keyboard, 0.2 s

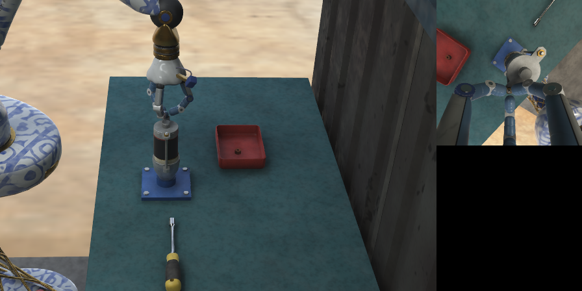R -82 930 1466, 1 99 -12, -98 -2 -20, 11, tips 0 -14 133, 13 6 133, -11 8 132. Base. Camera 1113, 3 57 82, 100 -4 0

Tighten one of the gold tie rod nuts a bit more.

> r5 z4
